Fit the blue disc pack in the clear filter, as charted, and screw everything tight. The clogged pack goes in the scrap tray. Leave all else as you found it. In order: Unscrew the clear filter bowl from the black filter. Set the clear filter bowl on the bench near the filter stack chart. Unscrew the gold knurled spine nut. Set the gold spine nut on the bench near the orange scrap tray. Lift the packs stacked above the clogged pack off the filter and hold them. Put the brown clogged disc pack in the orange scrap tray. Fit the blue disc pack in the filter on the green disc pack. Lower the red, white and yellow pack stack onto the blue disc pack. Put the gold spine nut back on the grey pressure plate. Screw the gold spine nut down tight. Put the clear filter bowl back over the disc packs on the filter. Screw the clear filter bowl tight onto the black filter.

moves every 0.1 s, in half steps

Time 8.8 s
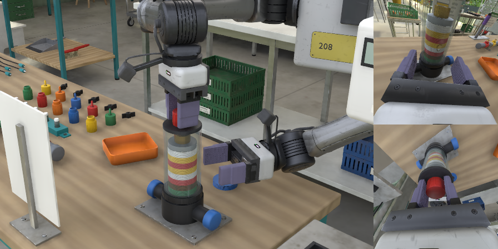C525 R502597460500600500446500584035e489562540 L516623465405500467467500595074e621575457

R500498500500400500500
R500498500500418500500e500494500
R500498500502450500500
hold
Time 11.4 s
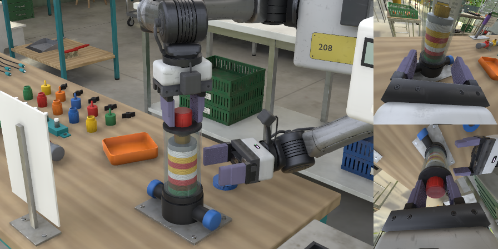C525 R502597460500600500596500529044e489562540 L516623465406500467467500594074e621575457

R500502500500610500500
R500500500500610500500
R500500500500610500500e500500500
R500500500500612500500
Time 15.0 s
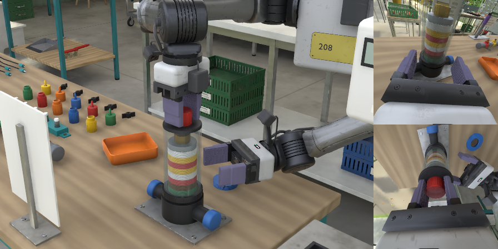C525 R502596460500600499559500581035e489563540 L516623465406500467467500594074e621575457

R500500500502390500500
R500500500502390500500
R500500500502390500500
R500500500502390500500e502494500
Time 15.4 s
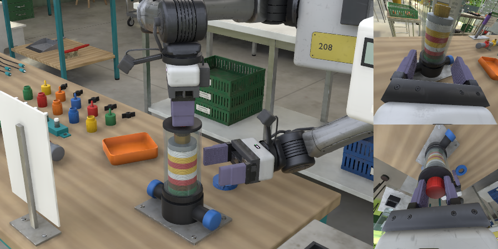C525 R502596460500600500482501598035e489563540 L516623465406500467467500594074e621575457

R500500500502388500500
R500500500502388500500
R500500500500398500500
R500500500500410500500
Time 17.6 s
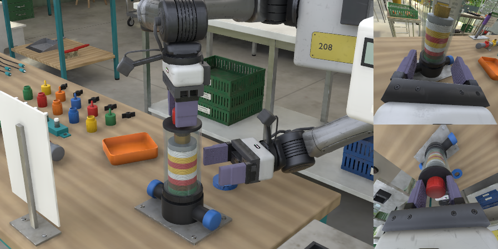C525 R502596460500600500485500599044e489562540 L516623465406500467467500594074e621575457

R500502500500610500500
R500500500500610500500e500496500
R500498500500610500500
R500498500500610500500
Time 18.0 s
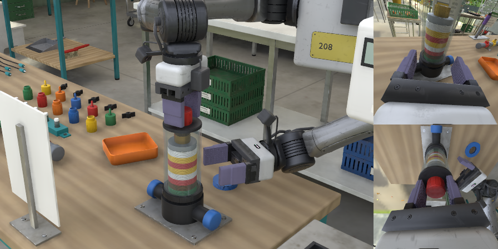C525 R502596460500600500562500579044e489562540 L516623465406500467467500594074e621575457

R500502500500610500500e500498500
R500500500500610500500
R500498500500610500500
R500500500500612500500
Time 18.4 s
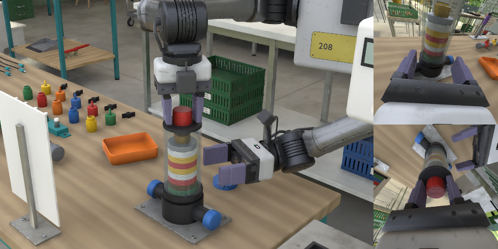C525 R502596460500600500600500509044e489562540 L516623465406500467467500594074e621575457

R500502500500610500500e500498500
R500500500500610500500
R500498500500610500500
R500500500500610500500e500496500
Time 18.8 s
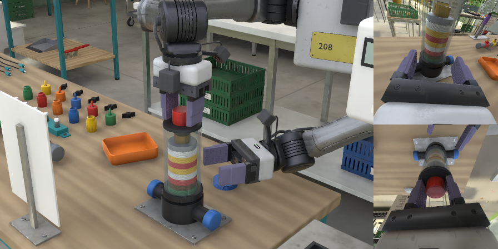C525 R502596460500600500574500433044e489562540 L516623465406500467467500594074e621575457

R500502500500610500500
R500500500500610500500
R500500500500610500500e500496502
R500500500500610500500
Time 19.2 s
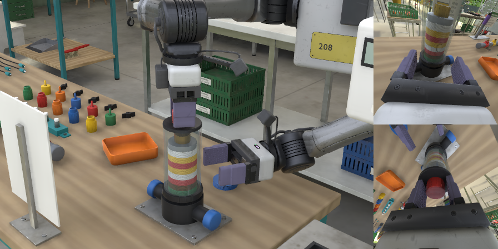C525 R502596460500600500502500400044e489561540 L516624465406500467467500594074e621575457

R500500500500612500500
R500498500500604500500
R500500500500590500500
R500500500500562500460e500494500
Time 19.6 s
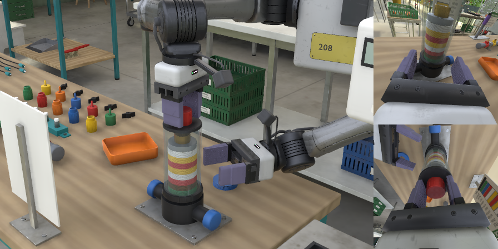C525 R502596460500600500436500423044e489561540 L516623465406500467467500594074e621575457

R500500500500528500460
R500500500500508500460
hold
hold
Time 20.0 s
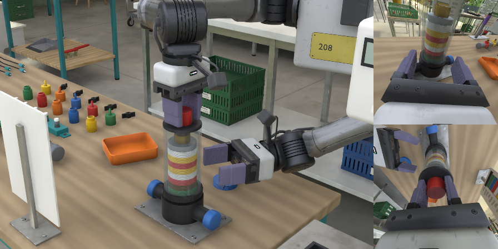C525 R502596460500600500431501428035e489561540 L516623465406500467467500594074e621575457

R500498500500500500463
hold
hold
R500498500500482500500
R500498500500452500500
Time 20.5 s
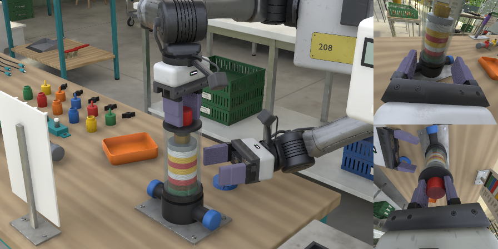C525 R502596460500600500434501425035e489561540 L516623465406500467467500594074e621575457

R500498500500422500500
R500498500500404500500
R500498500500394500500e500496500
R500498500500390500500
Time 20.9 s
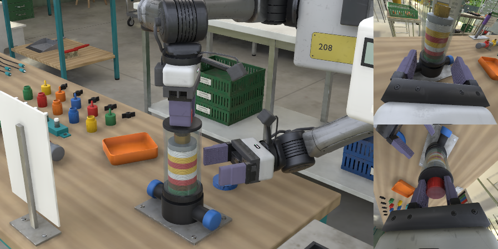C525 R502596460500600500495500400035e489561540 L516623465406500467467500594074e621575457

R500498500500390500500
R500498500500390498500
R500498500500388498500e499498504
R500498500500388498500
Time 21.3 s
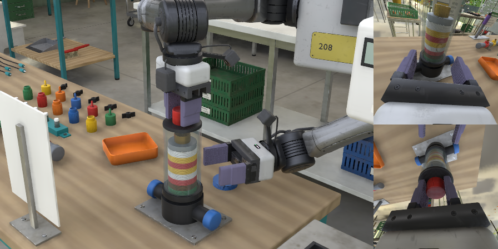C525 R502596460500600500570500428035e489561540 L516623465406500467467500594074e621575457

R500498500500390498500
R500498500500390498500
R500498500500390498500e500494500
R500498500502390498500
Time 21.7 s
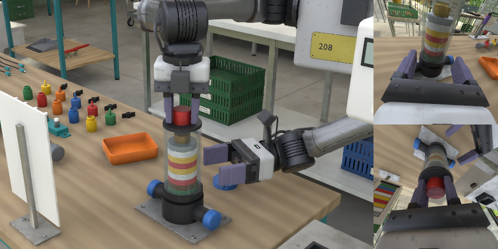C525 R502596460500600500600500502035e489561540 L516623465406500467467500594074e621575457

R500498500502390498500
R502498500502390500500
R502498500502390500500
R502498500502390500500e502498498
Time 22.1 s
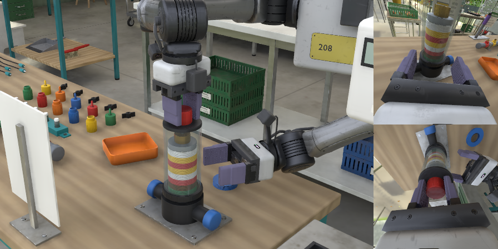C525 R502596460500600500567500574035e489562540 L516623465406500467467500594074e621575457

R502498500502388500500
R502498500502388500500
R502498500502390500500e502494500
R502498500502390500500
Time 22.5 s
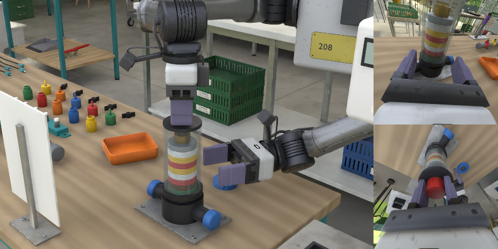C525 R502596460500600499492501600035e489562540 L516623465406500467467500595074e621575457

R502498500502390500500
R502498500502390500500
R502498500502396500500
R502498500500410500500e500492502
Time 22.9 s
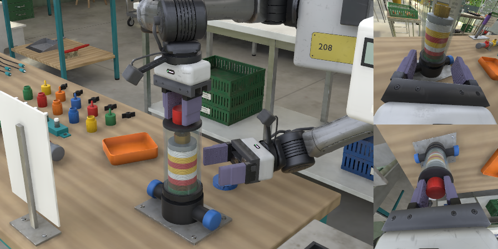C525 R502596460501600500423501563035e489563540 L516623465406500467467500594074e621575457

R500498500500436500500
R500498500500470500500
hold
hold
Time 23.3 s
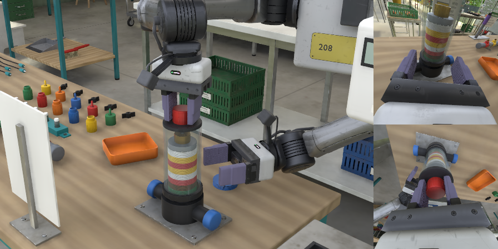C525 R502596460501600500408501539035e489562540 L516623465406500467467500594074e621575457

R500498500500500502510
R500498500500500502509
hold
R500500502
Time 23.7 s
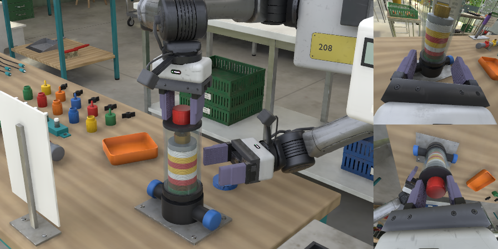C525 R502595460500600500408500538044e489561540 L516623465406500467467500594074e621575457

R500502502500506500500
R500502500500532500500
R500500500500562500500
R500500500500588500500
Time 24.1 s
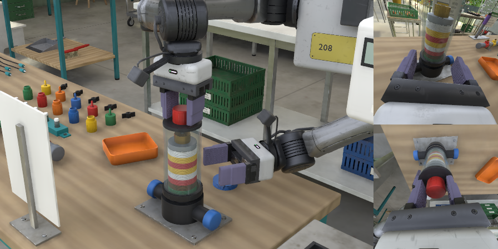C525 R502596460500600500424500565044e489562540 L516623465406500467467500594074e621575457

R500500500500604500500
R500500500500610500500e500498500
R500500500500610500500
R500500500500610500500
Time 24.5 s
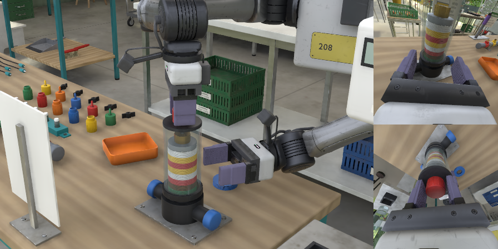C525 R502596460500600500495500600044e489562540 L516623465406500467467500594074e621575457

R500502500502610500500e502496498
R500500500500610500500
R500498500500610500500
R500500500500610500500e500496502
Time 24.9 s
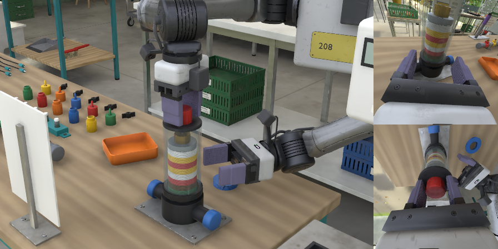C525 R502596460500600500569500572044e489562540 L516623465406500467467500594074e621575457

R500500500500610500500
R500500500500610500500
R500500500500612500500
R500500500500610500500
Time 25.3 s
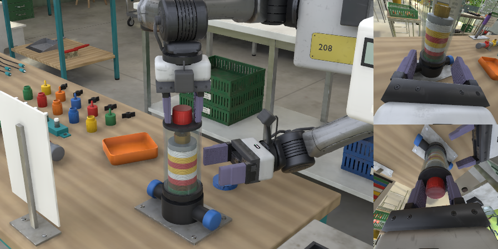C525 R502596460500600500600500498044e489562540 L516623465406500467467500594074e621575457

R500500500500610500500e500494500
R500500500500610500500
R500498500500610500500
R500500500500610500500
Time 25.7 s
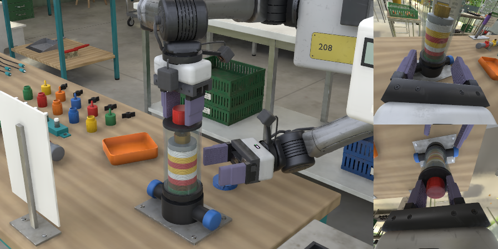C525 R502595460500600500567500426044e489561540 L516623465406500467467500594074e621575457

R500500500500610500500e500496500
R500500500500610500500
R498500500500610500500
R500500500500610500500e500498500
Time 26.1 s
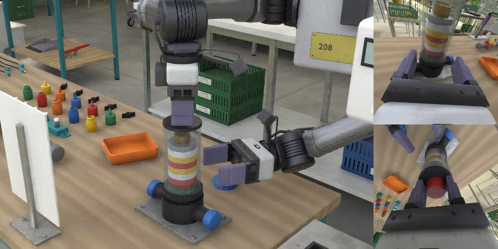C525 R502596460500600500492500400044e489561540 L516623465406500467467500594074e621575457

R500500500500608500500
R500500500500598500500
R500500500500580500460
R500500500500546500460e500496500
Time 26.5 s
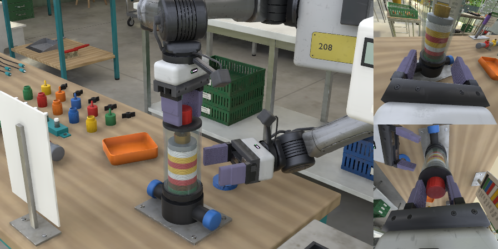C525 R502596460500600500433500426044e489561540 L516623465406500467467500594074e621575457

R500500500500516500460
R500500500500502500460
hold
hold
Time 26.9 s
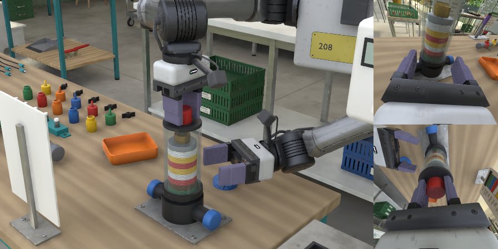C525 R502596460500600500431500428034e489560540 L516623465406500467467500594074e621575457

R500500500500494500500
R500500500500468500500
R500500500500436500500
R500500500500410500500
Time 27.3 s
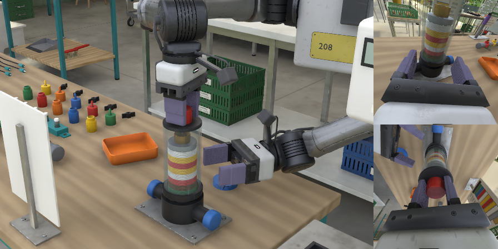C525 R502596460500600500457500410034e489561540 L516623465406500467467500594074e621575457

R500500500500394500500e500496500
R500500500500388500500
R500500500500388500500
R500500500500388500500
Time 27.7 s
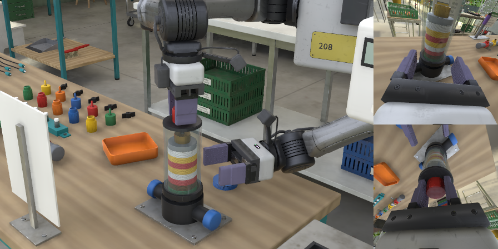C525 R502596460500600500537500407034e489561540 L516623465406500467467500594074e621575457

R500500500500388500500e500500500
R500500500500388500500
R500500500500386500500
R500500500500386500500e500498500
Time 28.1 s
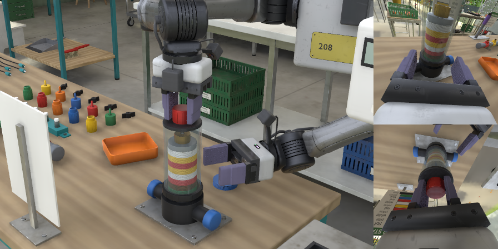C525 R502595460500600500594500466034e489561540 L516623465406500467467500594074e621575457

R500500500500388500500
R500500500500388500500
R500500500500388500500
R500500500502386500500e502496498
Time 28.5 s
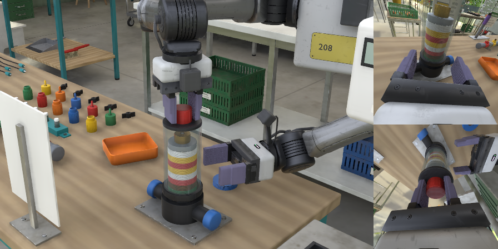C525 R502595460500600500589500546034e489562540 L516623465406500467467500594074e621575457

R500500500502386500500
R500500500502388500500
R500500500502388500500
R500500500502388500500e502494500
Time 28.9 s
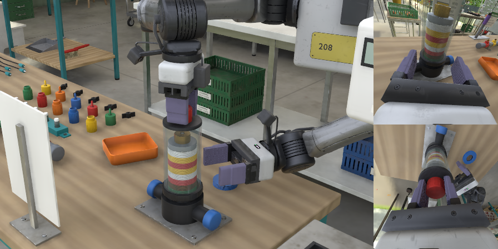C525 R502595460500600500525500597034e489562540 L516623465406500467467500594074e621575457

R500500500502388500500
R500500500502388500500
R500500500502388500500
R500500500500400500500
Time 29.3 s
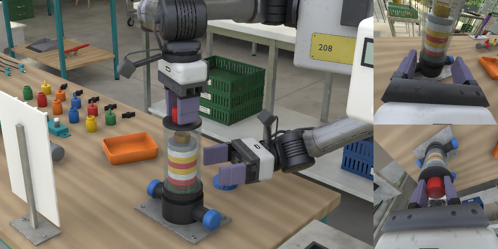C525 R502595460500600500446500584034e489562540 L516623465406500467467500594074e621575457

R502498500500420500500e500496500
R500496500500454500500
R500492500500482500500
hold
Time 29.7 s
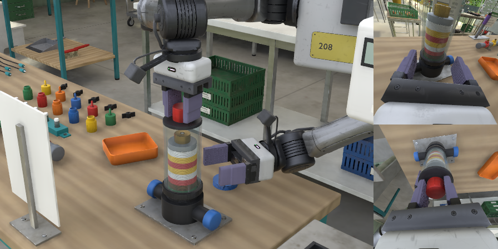C525 R502594460500600500424500565034e489561540 L516623465406500467467500594074e621575457

hold
R500498500
hold
R500494500500502500500
R500472500500508500500
R500446500500518500500
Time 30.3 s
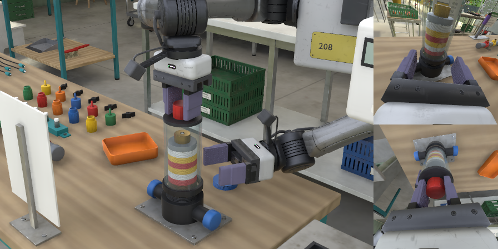C525 R502592460501600500426500567034e489560540 L516623465406500467467500594074e621575457

R500422498500540500500
R500412498500564500500
R500410500500574500500e518438496
R498412500500576502500e522428499
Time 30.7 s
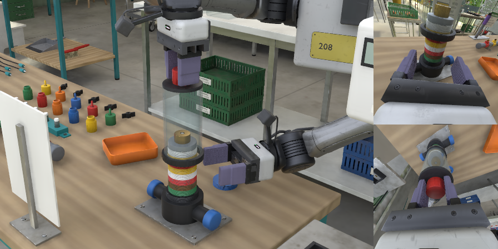C525 R502575460501600500458500591034e492550538 L516623465406500467467500594074e621575457

R492414501500578502500e524434497
R483424506500578500500e519438504
R459448513500578500500e506454515
R434470523500578500500e493476521
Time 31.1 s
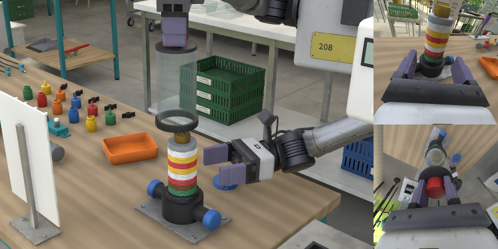C525 R498559461500600500515500599034e496537539 L516623465406500467467500594074e621575457

R415494529500576500500e481496525
R405512533500576500500e475508527
R407542530500572500500e468524532
R413570530500568502500e464536531
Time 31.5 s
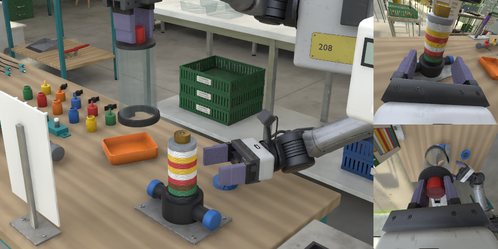C525 R478562468501600500566500575034e491539545 L516623465406500467467500594074e621575457

R425590526500560502500e464544531
R434602523500552500500e467550528
R438604520500548500500e473548524
R440604520500546500500
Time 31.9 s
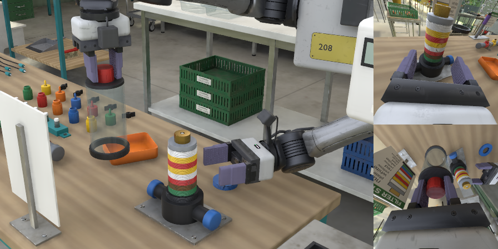C525 R463583473500600500591500542034e484549551 L516623465406500467467500594074e621575457

R450596517500538500500
R463588513500528500500
R481572507500516500500
R492558503500508500500
